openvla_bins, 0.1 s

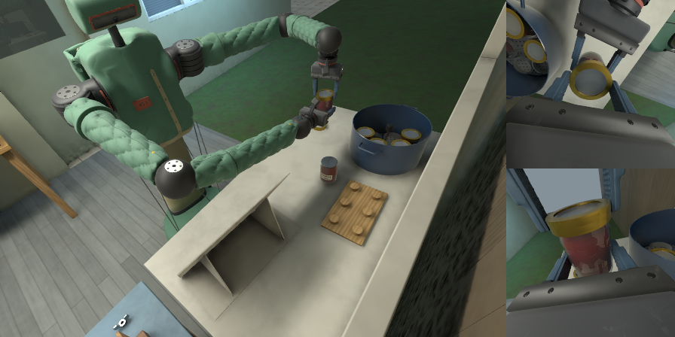R 309 -262 1105, 63 -51 58, 77 36 -52, 67. L 296 -308 1053, 13 70 70, -86 -26 43, 71. Base. Camera 1621, -14 -70 -70

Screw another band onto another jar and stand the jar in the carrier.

128 128 128 128 128 128 144 128 128 128 134 158 158 142 128 128 128
